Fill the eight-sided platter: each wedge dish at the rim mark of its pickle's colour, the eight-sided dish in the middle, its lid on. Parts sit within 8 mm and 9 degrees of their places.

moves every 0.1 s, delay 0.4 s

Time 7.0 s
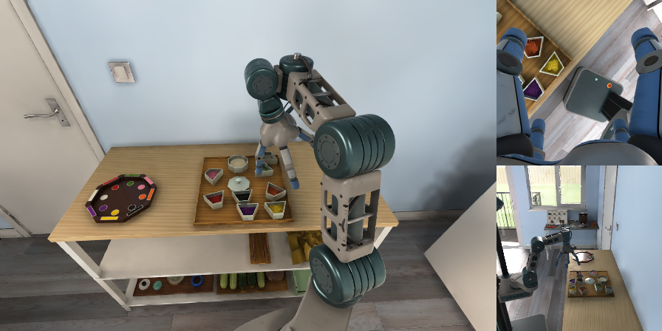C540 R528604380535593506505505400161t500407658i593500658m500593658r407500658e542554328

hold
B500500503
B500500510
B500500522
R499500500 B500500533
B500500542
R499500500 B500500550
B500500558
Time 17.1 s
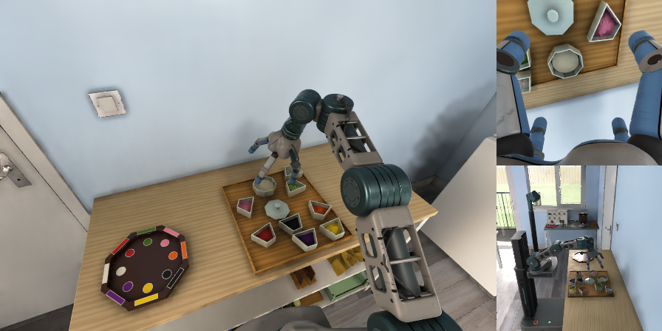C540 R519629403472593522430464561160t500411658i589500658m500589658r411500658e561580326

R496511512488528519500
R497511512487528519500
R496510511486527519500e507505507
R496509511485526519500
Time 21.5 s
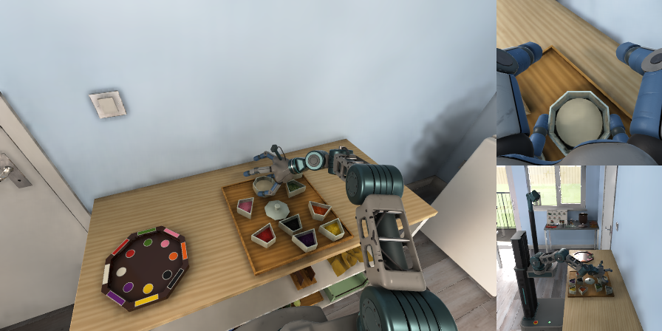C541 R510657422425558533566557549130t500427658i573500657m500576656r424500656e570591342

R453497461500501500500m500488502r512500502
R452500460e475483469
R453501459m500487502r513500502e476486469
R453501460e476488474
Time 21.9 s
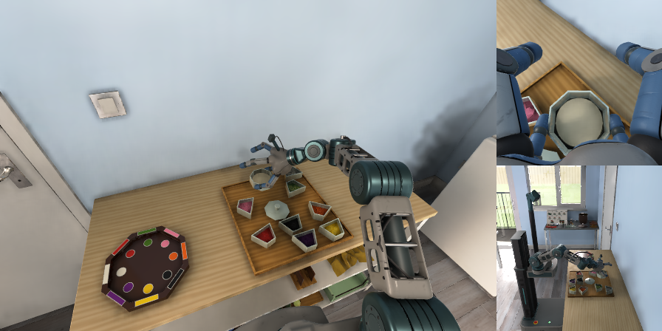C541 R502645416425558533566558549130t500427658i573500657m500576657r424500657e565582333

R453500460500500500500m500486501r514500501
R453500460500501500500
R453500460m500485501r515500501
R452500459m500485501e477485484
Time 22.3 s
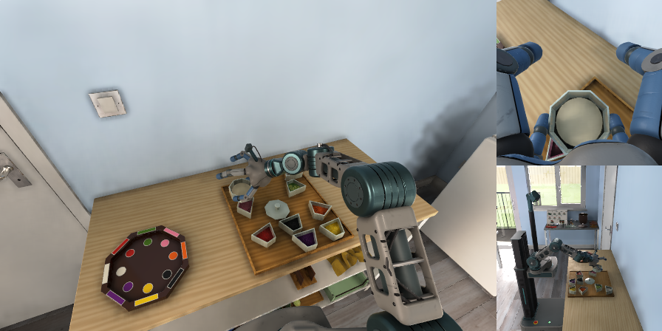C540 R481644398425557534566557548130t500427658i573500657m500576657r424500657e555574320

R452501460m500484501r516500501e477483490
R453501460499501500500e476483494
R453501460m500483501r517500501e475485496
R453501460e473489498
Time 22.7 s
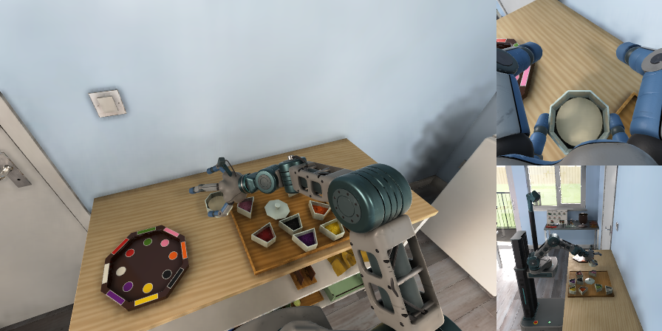C540 R461645381426557535567558547130t500427658i573500657m500576657r424500657e545568312

R453501460500501499500m500482501r518500501e469491499
R453502460e466494499
R454505462m500481501e463500498
R458509465r519500501e462506496
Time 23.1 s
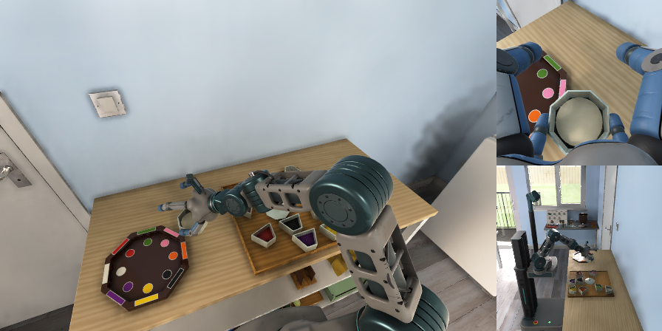C540 R440646364426557535567558547130t500427658i573500657m500576657r425500657e533563310

R467510471m500480501
R476510478r520500501
R488506489m500479501
R496502496r521500501
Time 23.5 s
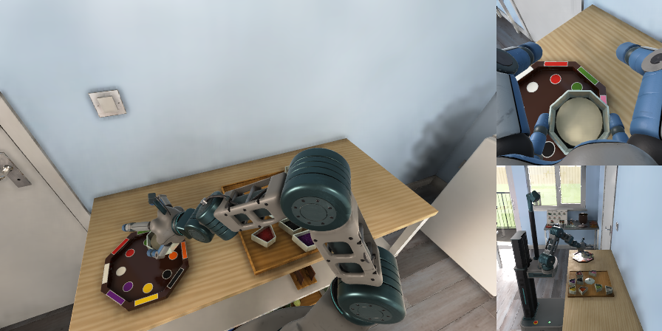C540 R421647348426558535567558546129t500427658i573500657m500575657r425500657e518562309

Rm500478501
Rr522500501
hold
R501500501500501500500m500477501
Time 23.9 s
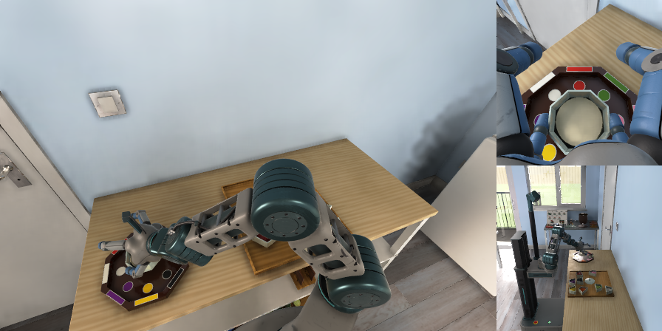C540 R412651340427558536568558546129t500427658i573500657m500575657r425500657e512565307

R501503501r523500501
R501507502m500476501
R501512502r524500500
R502515500
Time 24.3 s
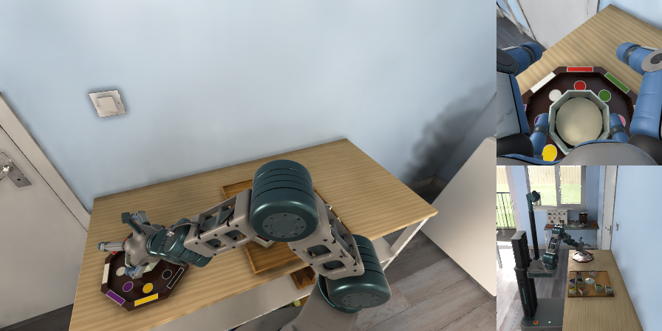C540 R412651340427558536568558546129t500427658i573500657m500575657r425500657e512565307

R501513499m500475500r525500500
R501509499t500494500i506500500m500480502r519500502
R500505500t500483499i517500500m500493505r506500505
Rt500484500m500496506r504500506
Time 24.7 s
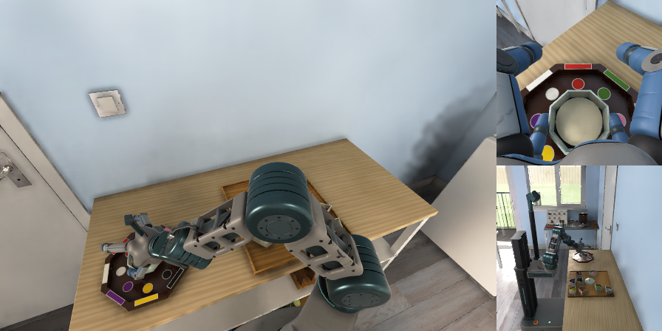C540 R412656340427558536568558545129t500427658i573500657m500575657r425500657e509567307

Rm500498505r502500505
R501500500t500497500m500500503r501500503
Rm500502501r499500501
Rm500504500r497500500
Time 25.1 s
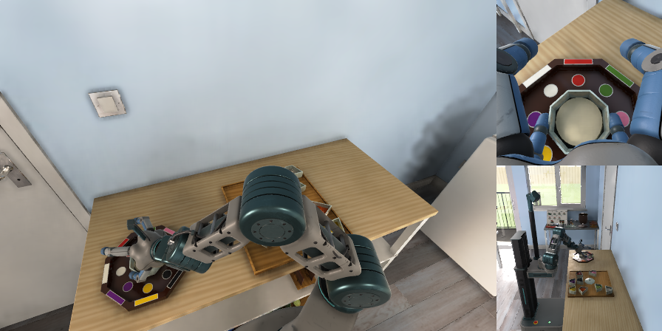C540 R413659340427558536568558545144t500413657i585500658m500577660r423500660e508568307

Rm500506499r495500499
Rm500507497r494500498
Rm500508497r493500497
Rm500507496r493500497
Rr495500497
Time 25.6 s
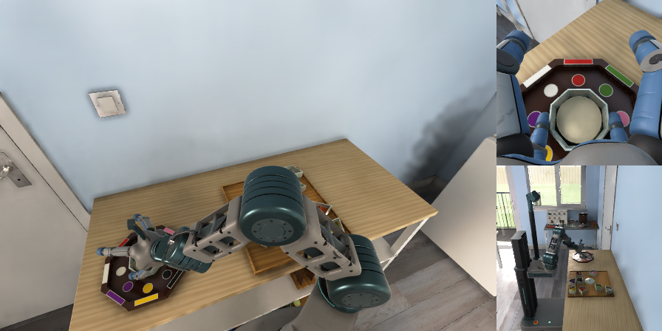C540 R413658340427558536568558545150t500410658i590500657m500580662r420500662e508568307

hold
hold
R500490500
R501480500501499500500t500506500i493500500m500494500r506500500
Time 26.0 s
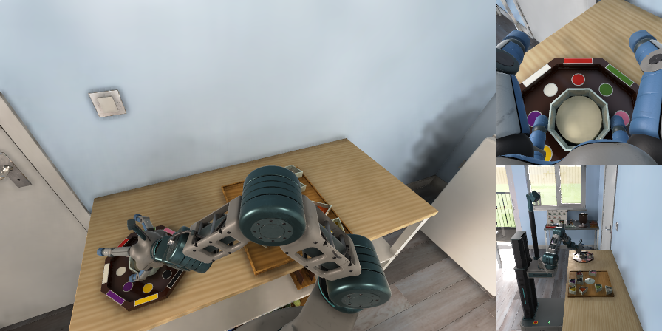C540 R413659340427558536568558545159t500410658i590500657m500588659r413500659e508568307

R507473502503497496500t500512500i487500500m500488500r512500500
R514471504507493492500t500512500m500488500r512500500
R523481506511488487500t500511500i488500500m500489500r511500500e525479506
R531495508513485483500t500511500i488500500m500489500r511500500
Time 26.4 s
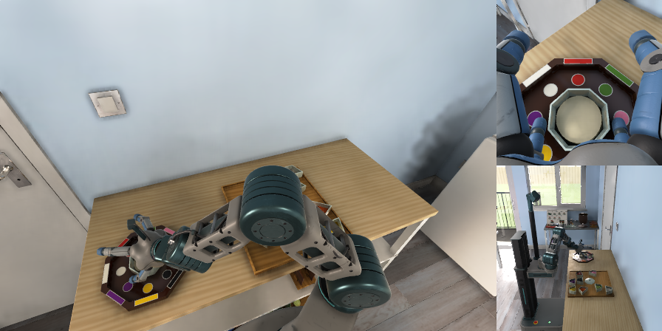C540 R413656340427558536568558546160t500411658i590500657m500589658r411500657e510566307

R533503510513483482500t500511500i488500500m500489500r511500500
R535504509513481482500t500511500i488500500m500489500r511500500
R535503509513480482500t500511500i488500500m500489500r511500500
R534503509512480483500t500511500i488500500m500489500r511500500
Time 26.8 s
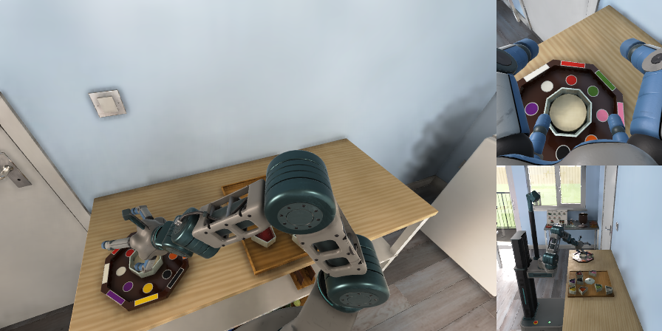C540 R420647342431564534568541561132t500425658i576500657m500576658r424500658e520558309

R533504509511479483500t500511500i488500500m500489500r511500500
R534504509511478483500t500512500i488500500m500489500r512500500
R534504510510478484500t500512500i488500500m500488500r512500500
R534503510509478484500t500512500i488500500m500488500r512500500
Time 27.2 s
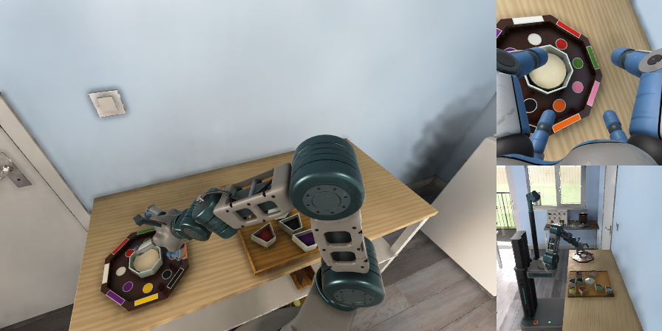C540 R436648346440574530554510584106t500439658i562500657m500563658r437500658e530555311

R534503509509477484500t500513500i488500500m500488500r512500500
R534504509508476485500t500513500i488500500m500487500r513500500
R534504509507476485500t500513500i488500500m500487500r513500500
R534504510506475485500t500513500i488500500m500487500r513500500
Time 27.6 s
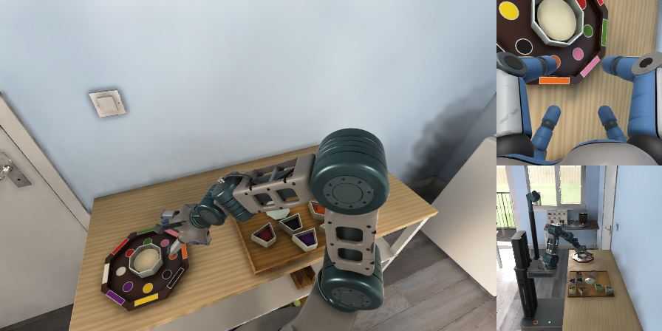C540 R451650350450583525524486596079t500453658i548500658m500551658r450500658e537553311

R533504509505475486500t500512500i488500500m500487500r513500500
R533503509505474486500t500506500i489500500m500487500r512500500
R534503510504474487500t500504500i495500500m500494500r506500500
R533504510503474487500t500502499m500498499r502500499
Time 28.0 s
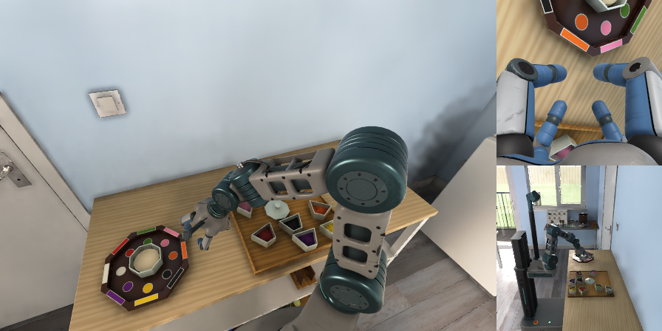C540 R466652353462590519484473595049t500468658i534500658m500536658r464500658e542552311

R533504509502473488500t500507497i493500496m500492496r508500496
R534504509501473488500t500501500i498500500m500497500r502500500
R534506509501473488500
R533507509500473489500
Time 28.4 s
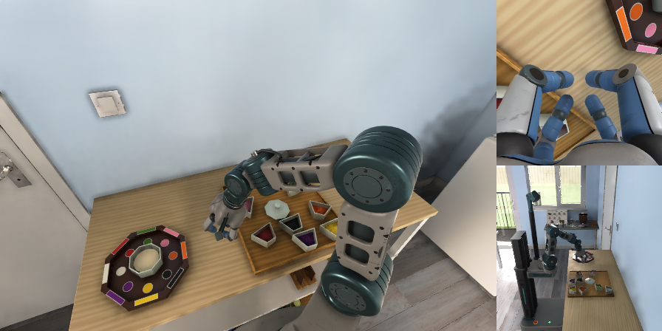C540 R481654357474596513445475579028t500477658i524500658m500524658r476500658e545552311

R532508509499473490500
R532509509498475490500
R526509507498479492500
R518507505498484494500
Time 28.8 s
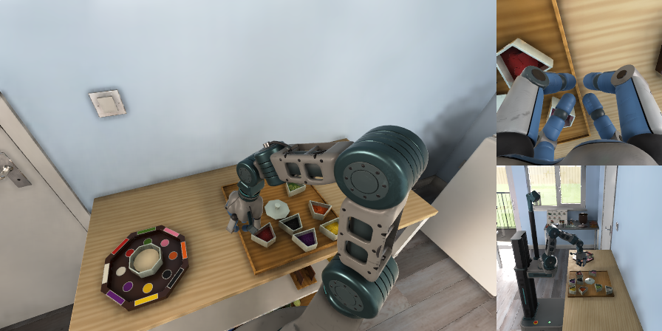C540 R496656361487599506414486550023t500479657i522500657m500521657r479500657e545552313

R510504502
R503502501500498499500
hold
hold
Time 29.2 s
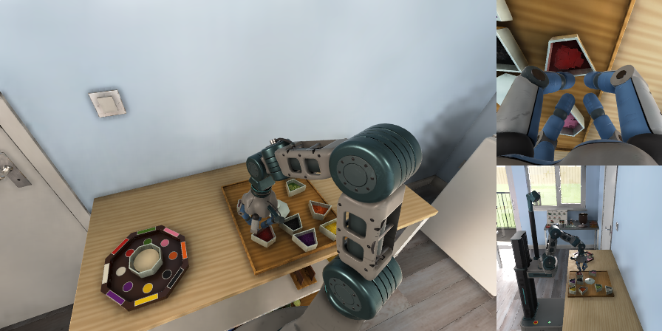C540 R508660364498600501402498518024t500479658i522500658m500521658r478500658e545553317

R499507500
R499515500
R499517500500499499500
R499514500t500506500i495500500m500494500r506500500
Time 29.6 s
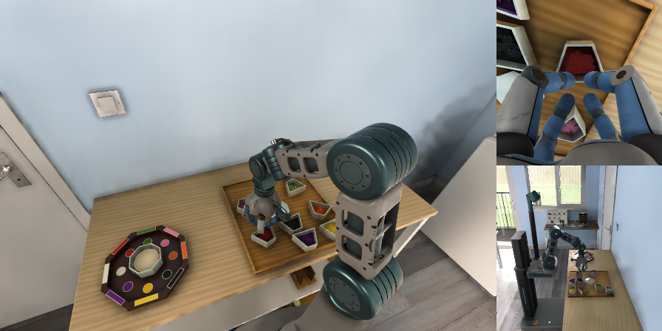C540 R510661365500600500401500514024t500479658i522500658m500521658r478500658e545553317

R499509500
Rt500506500i495500500m500494500r506500500
Rt500506500i494500500m500494500r506500500
R500500500t500506500i494500500m500494500r506500500
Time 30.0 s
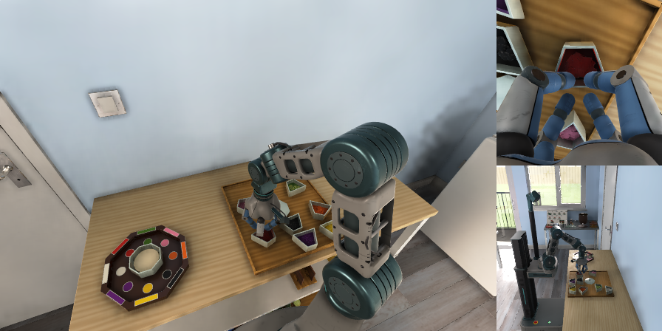C540 R510666365501600500401501513023t500479658i522500658m500521658r478500658e542555320

Rt500506500i494500500m500494500r506500500
Rt500503499i498500499m500497499r503500499
Rt500513492i481500489m500480488r520500488
Rt500524483i466500474m500465473r535500473
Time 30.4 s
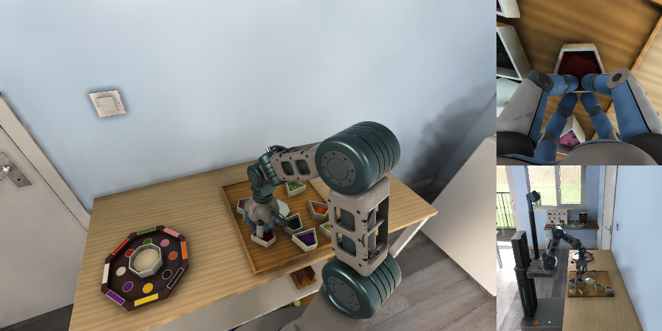C540 R509668365501600500401501513009t500486658i516500658m500514658r485500658e541555321

Rt500531476i457500463m500456461r544500461
Ri459500464m500458462
Rt500529478i460500465m500459463r541500463
Ri461500466r541500464
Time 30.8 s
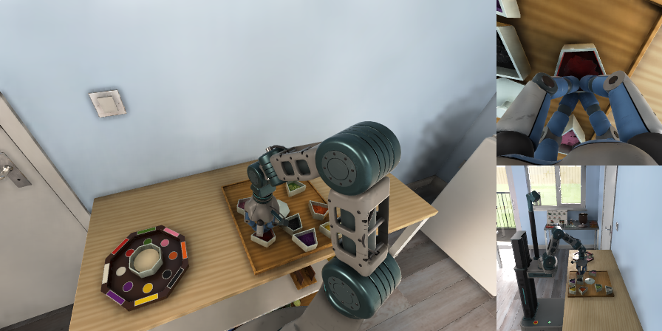C540 R509668365501600500401501513004t500489658i513500657m500512658r488500658e541555321

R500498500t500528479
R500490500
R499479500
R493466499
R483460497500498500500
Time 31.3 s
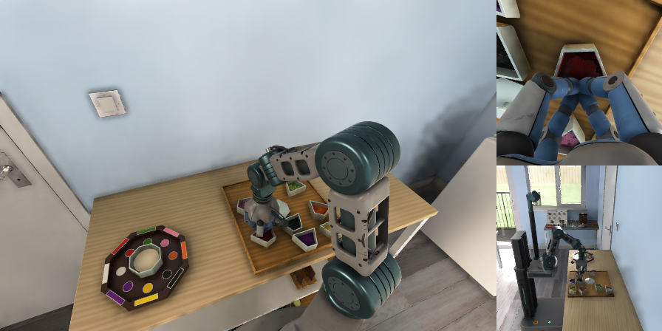C540 R509668365501600500401501513001t500490657i511500656m500510657r489500657e541555321

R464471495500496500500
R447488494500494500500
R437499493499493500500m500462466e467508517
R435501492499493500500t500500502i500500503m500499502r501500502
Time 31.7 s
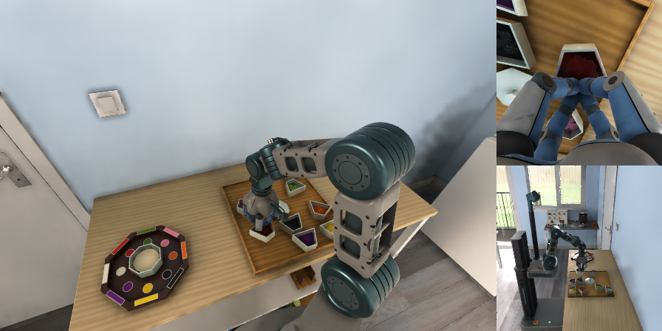C540 R506655364500600501401500512001t500490656i510500656m500510657r489500657e544552315

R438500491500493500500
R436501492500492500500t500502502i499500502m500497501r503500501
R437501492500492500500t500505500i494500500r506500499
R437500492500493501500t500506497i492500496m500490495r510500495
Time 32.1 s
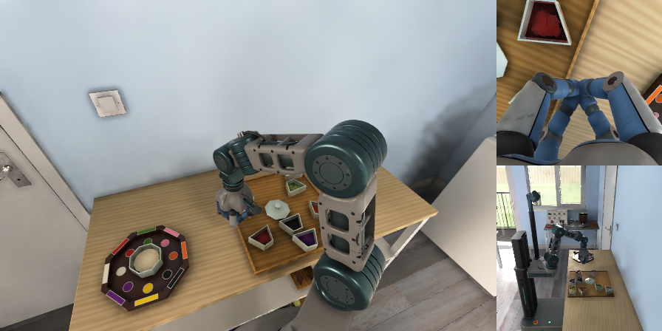C540 R481652361501600500400501503000t500491656i510500656m500509656r490500656e531555321

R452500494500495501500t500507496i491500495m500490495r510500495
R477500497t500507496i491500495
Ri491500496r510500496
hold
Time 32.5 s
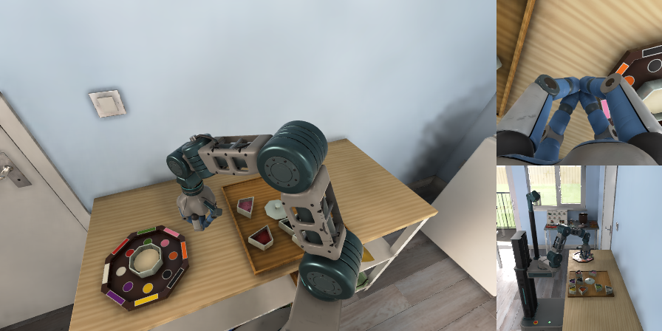C540 R454652358501600500400501491002t500490659i511500660m500511659r488500660e512559326

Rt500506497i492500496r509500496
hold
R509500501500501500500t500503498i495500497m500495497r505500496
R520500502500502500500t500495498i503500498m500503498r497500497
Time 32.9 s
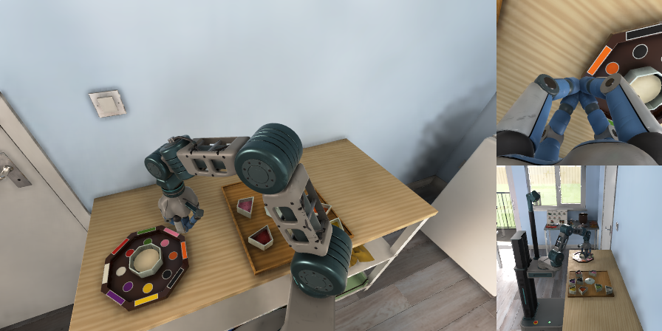C540 R448652357501600500401501489001t500490659i511500659m500510659r489500660e508560327

R535499503500504500500t500489499i510500499m500511498r490500498
R547500504500506500500t500488499i511500499m500511499r489500499
R553500504500506500500t500492500
R556500504500506500500i504500500r496500500
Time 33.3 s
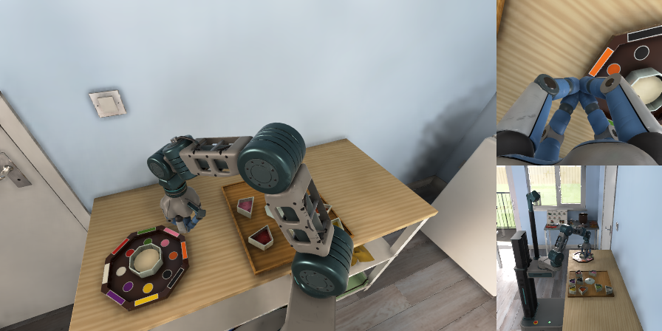C540 R452652357501600500400501491003t500489658i512500659m500511659r488500659e511559326

R556500505500507500500
R556500505500507500500
R555504505499506499500
R553507505499506499500t500501500
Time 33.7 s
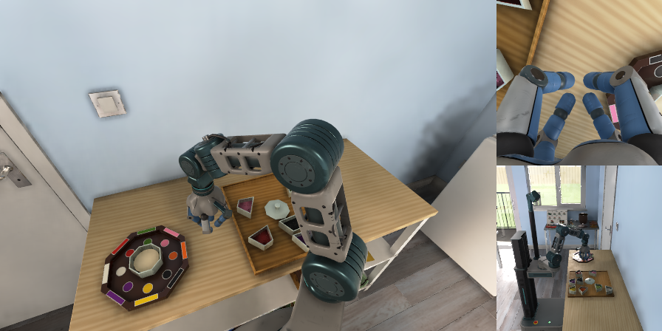C540 R474652359500600500400500499025t500478657i522500658m500521658r478500658e527555322

R545509504500506499500
R534510502500504500500
R519507501500502500500
R507503501
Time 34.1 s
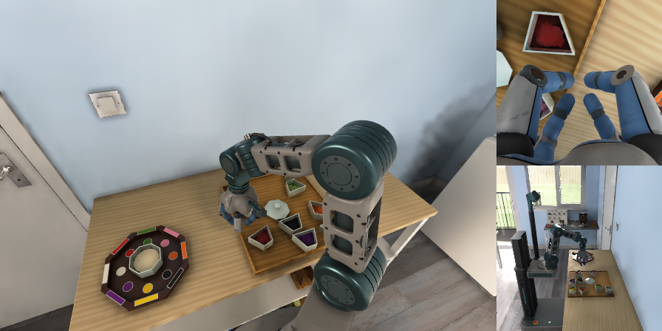C540 R497654361500600500400500509025t500478657i522500658m500522658r478500658e541553316

hold
hold
R500507500
R500515500500501499500
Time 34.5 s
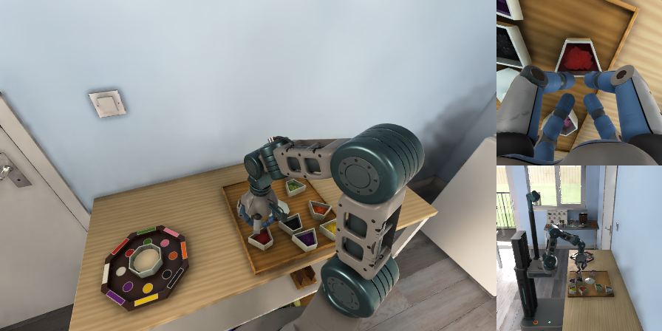C540 R507657362500600500401500513024t500479657i522500658m500522658r478500658e545552314

R500519500
R500520500
R500517500
R500513500t500505500i495500500m500494500r505500500
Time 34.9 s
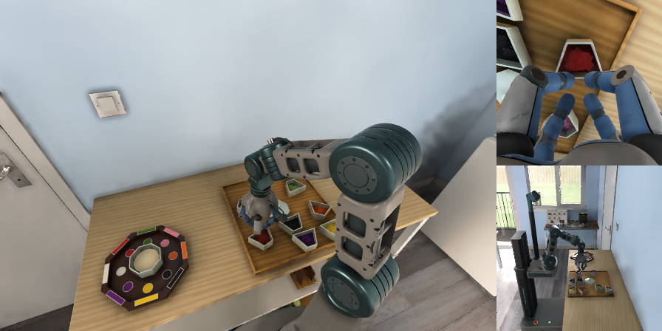C540 R507660362500600500401500514024t500479657i522500658m500522658r478500658e544553316

R500508500
Ri495500500m500494500r505500500
Rt500505500i494500500m500494500r505500500
Rt500505500i495500500m500494500r505500500
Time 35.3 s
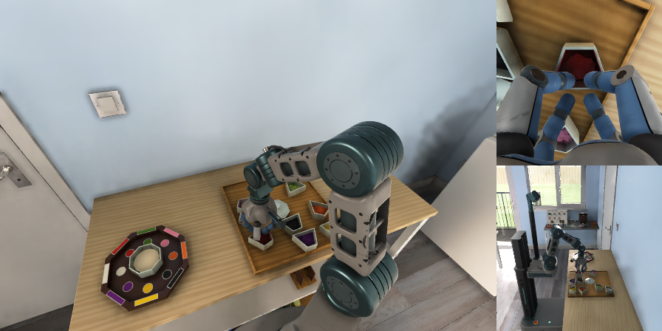C540 R507667362501600500401501514023t500480657i522500658m500521658r479500658e541554320

Rt500505500i495500500m500494500r505500500
Rt500500499i494500500m500499499r506500500
Rt500506497i491500496m500490495r508500496
Rt500518489i474500483m500472482r525500483
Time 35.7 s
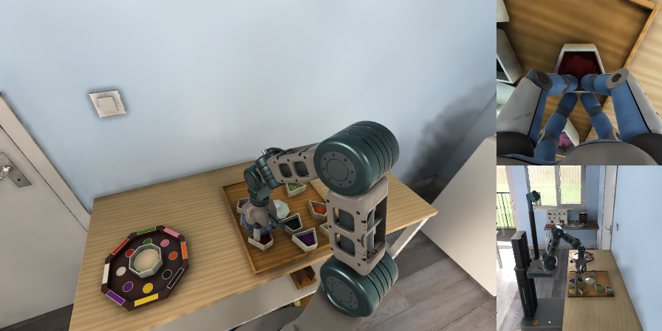C540 R507668362501600500401501514010t500486658i515500658m500514658r485500658e540554320

Rt500528482i461500468m500459468r538500468
Rt500529478i458500462m500456461r542500463
Rt500528479i459500463m500457462r540500464
Rt500527480i460500464r540500465
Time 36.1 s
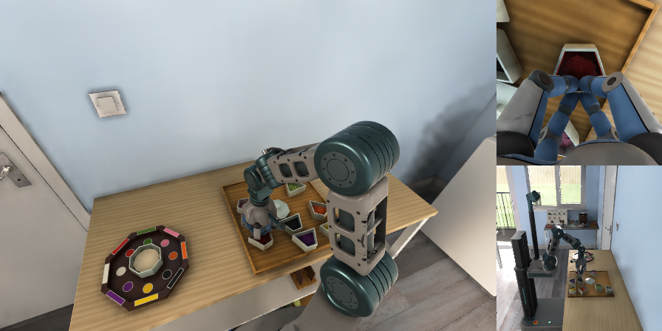C540 R507668362501600500401501514005t500488657i512500658m500512658r488500657e540554320

R500498500t500527481m500458463
R500490500
R499480500
R493468499
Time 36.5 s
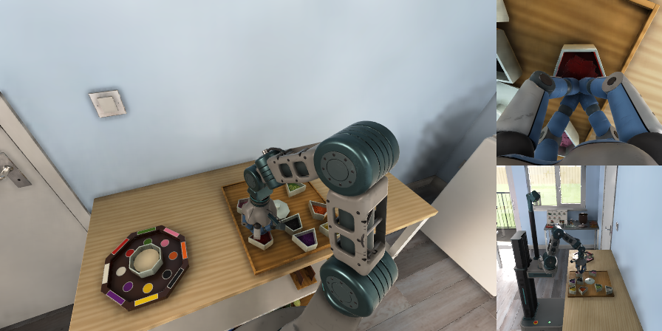C540 R507668362501600500401501514002t500490656i511500657m500511657r489500656e540554320

R484461498500498500500
R465471497500496500500
R448487495499494499500
R438498494499493499500
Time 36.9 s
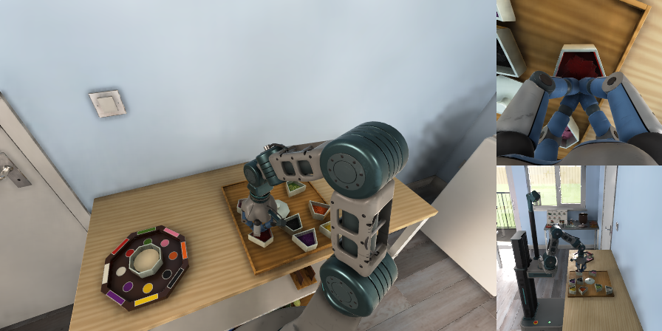C540 R506660362500600500401500514002t500490656i511500657m500511657r489500656e543553316

R437500494500492500500e463509516
R438500493500492501500
R439500493500493501500
R437501494500493500500
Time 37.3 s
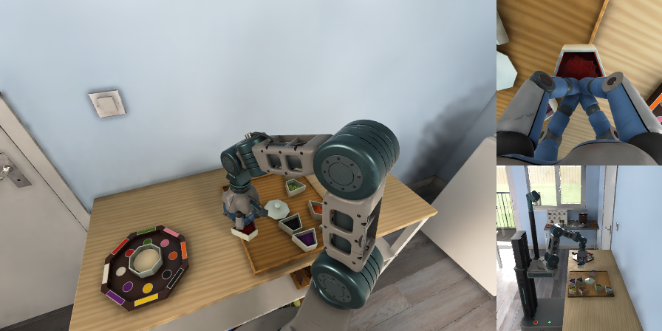C541 R487652360501600500400501506002t500490656i511500657m500511657r489500656e535553319

R438500494500493500500
R439500493500493501500
R438500493500492501500
R438500494500492501500
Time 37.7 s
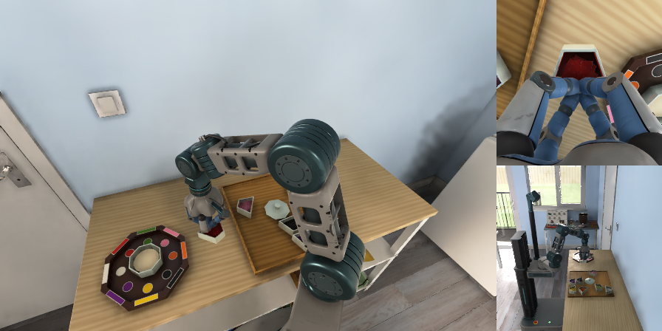C540 R460652357501600500400501495002t500490656i511500657m500511657r489500656e516557325

R438500494500493501500
R439500493501493501500e451522502
R439501493501493501500e450525501
R442505493500493500500
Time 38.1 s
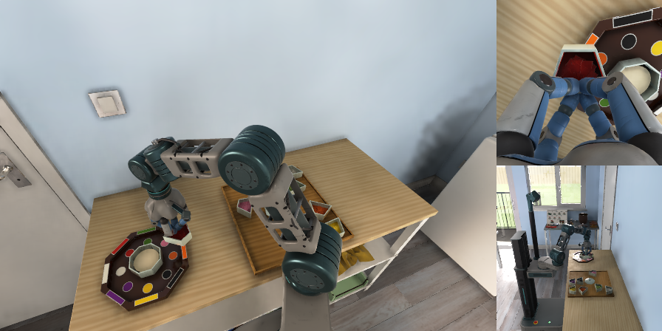C540 R433652354501600499401501484002t500490656i511500657m500511657r489500656e495563328

R446509494500493500500
R457510495501495501500
R470509497501497501500
R485505499
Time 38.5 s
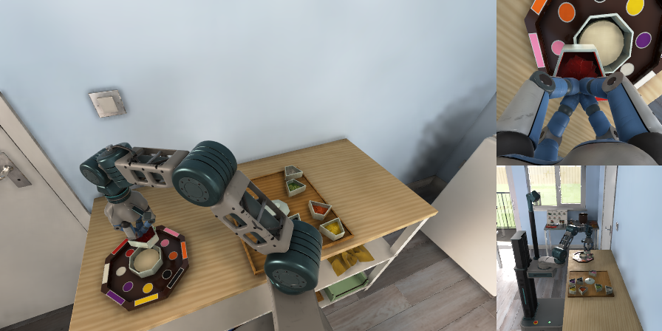C540 R407653351501600499404501473002t500490656i511500657m500511657r489500656e473574329

Rt500526482i459500463m500458462
R501499501500500501500
hold
hold
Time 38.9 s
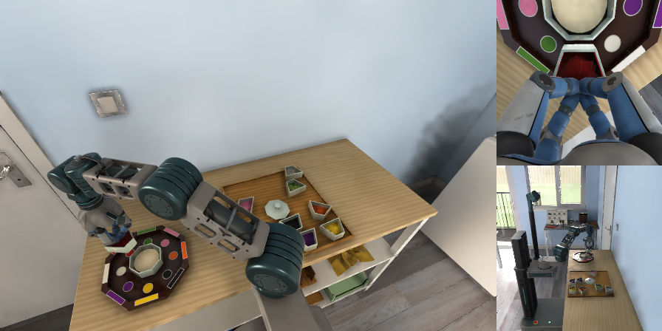C540 R393657349502600500405501468002t500490656i511500657m500511657r489500656e460581328

R500507499
R501514499
R501519499
R501520499
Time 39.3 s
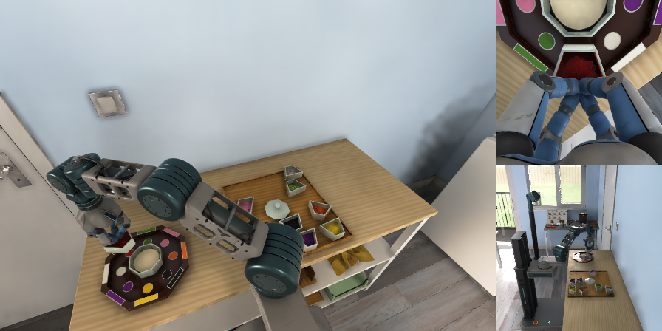C540 R393657350501600500405501468002t500489656i511500657m500510657r489500656e460581328

R502518499
R501513500t500520487i467500474m500466474r532500475
R501507500t500507496i488500493m500487493r512500493
Rt500499500i501500500m500501500r499500500
